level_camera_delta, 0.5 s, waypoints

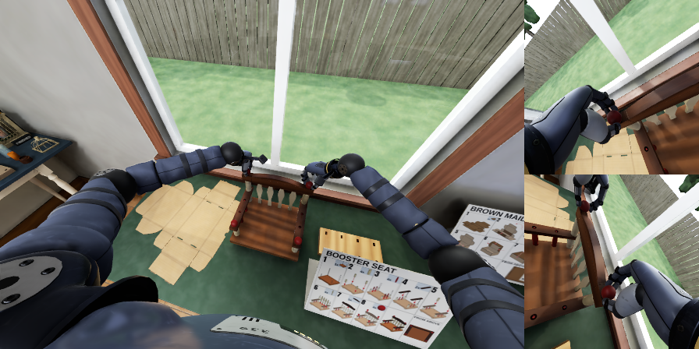R 196 580 446, 1 100 0, -54 0 84, 22, tips 15 29 124, 24 66 125, 6 66 124, -10 41 58, -21 40 53. L -67 581 519, -1 100 -1, -19 -1 -98, 21, tips 15 -30 123, 24 -66 125, 6 -66 125, -10 -40 59, -21 -40 54. Base. Head 14 49. Camera 878, 0 76 65, 100 0 0

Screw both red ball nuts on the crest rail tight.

R499500501500588501488t502504499i500499500m500500500r499501500l500500501 L500500501500592499487t500496499i500503500m500504499r499497498l500499498 B500500500 E500500
